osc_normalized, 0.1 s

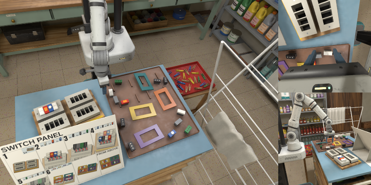R 450 -88 966, 0 -1 -100, -100 -1 0, 58. Base. Camera 1052 -190 1779, -51 28 -81, 35 93 10

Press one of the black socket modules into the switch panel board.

[-0.002, 0.146, -0.002, -0.004, -0.004, -0.035, -0.05, 0.000, 0.000, 0.000]
